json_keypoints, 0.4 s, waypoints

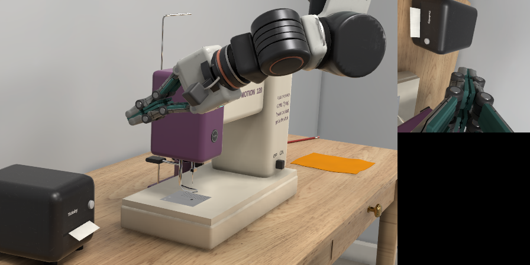R 661 -103 243, 63 -60 -50, 37 -33 87, 0. Camera 857 902 433, -27 -94 -21, -96 27 4
{"arm": {"points": [585.3, -31.0, 302.6, 657.4, -99.3, 234.5, 664.7, -105.9, 251.8]}}

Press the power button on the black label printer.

{"arm": {"points": [585.6, -30.0, 201.7, 657.7, -98.3, 133.7, 665.0, -105.0, 151.0]}}
